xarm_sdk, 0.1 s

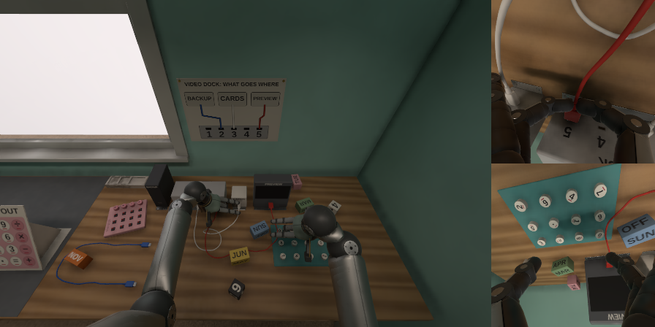R 465 -199 899, 35 -8 -93, 11 99 -4, 88, tips 0 -53 145, 23 103 129, 0 52 146, -23 103 129. L 618 124 789, 27 -23 -94, 0 97 -23, 2, tips 0 13 127, 23 -94 137, 0 -7 128, -23 -92 138. Base. Head 0 44. Camera 133 0 1554, 72 0 -70, 0 -100 0
right.set_servo_cartesian([465.4, -199.4, 898.9, -177.6, 21.1, 174.5])
right.set_gripper_position(590)
right.move_thumb(0.0, -53.3, 144.8)
right.move_index(23.0, 102.7, 128.8)
right.move_middle(0.0, 51.9, 146.5)
right.move_ring(-23.0, 103.0, 128.8)
left.set_servo_cartesian([618.3, 123.7, 788.8, -166.0, 15.3, -176.4])
left.set_gripper_position(11)
left.move_thumb(0.0, 12.6, 127.3)
left.move_index(23.0, -93.9, 136.5)
left.move_middle(0.0, -6.8, 128.2)
left.move_ring(-23.0, -91.9, 138.0)
base.move(0.0, 0.0, 0.0)
head.move(0.1, 44.0)

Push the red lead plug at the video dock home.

right.set_servo_cartesian([466.2, -199.5, 898.5, -177.6, 21.1, 174.5])
right.set_gripper_position(594)
right.move_thumb(0.0, -53.7, 144.8)
right.move_index(23.0, 102.8, 128.8)
right.move_middle(0.0, 52.1, 146.4)
right.move_ring(-23.0, 103.0, 129.0)
left.set_servo_cartesian([624.1, 122.7, 789.9, -165.9, 15.6, -176.4])
left.set_gripper_position(0)
left.move_thumb(0.0, 9.7, 126.3)
left.move_index(23.0, -88.9, 139.5)
left.move_middle(0.0, -2.8, 127.2)
left.move_ring(-23.0, -89.2, 139.1)
base.move(0.2, 0.0, 0.0)
